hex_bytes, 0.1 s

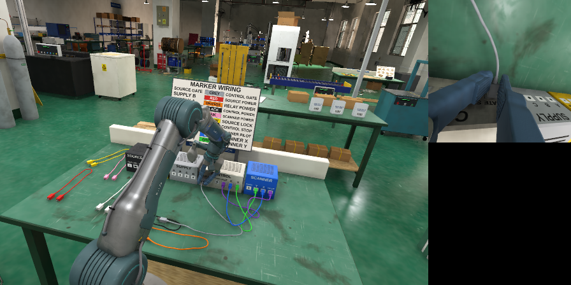R -12 635 946, -27 96 7, -94 -28 20, 14. Base. Camera 1481, 3 41 91, 100 -8 0

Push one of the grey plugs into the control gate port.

7E5803801800800800FFF800800800
